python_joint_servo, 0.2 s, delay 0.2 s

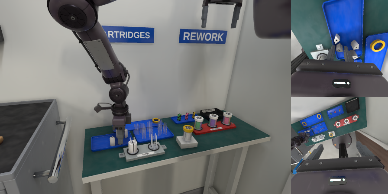R joints 153 -5 -137 100 -25 54 -160, 443 30 496, 0 0 -100, 0 -100 0, 110. L joints 42 63 -86 77 -47 -11 6, 379 421 32, 0 0 -100, 100 -5 0, 28. Torso joints 923. Base. Camera -216 367 439, 94 -8 -34, -8 -100 2
right.servo_j([2.678, -0.087, -2.387, 1.743, -0.445, 0.947, -2.788])
right.gripper.move(0.110)
left.servo_j([0.741, 1.101, -1.507, 1.352, -0.814, -0.199, 0.111])
left.gripper.move(0.028)
torso.move(0.923)
base.move(0.000, 0.000, 0.000)

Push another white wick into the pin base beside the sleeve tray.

left.servo_j([0.742, 1.100, -1.507, 1.347, -0.816, -0.196, 0.109])
left.gripper.move(0.027)
